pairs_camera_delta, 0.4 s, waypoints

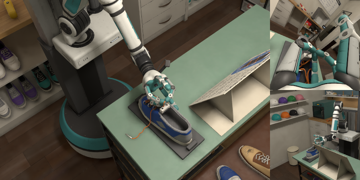R 117 49 1121, 37 77 -52, -89 46 5, 3, tips 0 -9 133, 93 -30 143, 7 7 133, -6 7 133, -94 -31 143. Base. Camera 1114, -8 -58 -81

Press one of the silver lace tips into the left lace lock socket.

position x=+1 y=+1 z=+3 grip=-3 thumb thumb_x=+0 thumb_y=+4 thumb_z=-3 index index_x=+0 index_y=+0 index_z=+0 middle middle_x=-3 middle_y=-3 middle_z=-3 ring ring_x=+3 ring_y=-4 ring_z=-3 | base forward=+0 left=+0 turn_left=+0.0
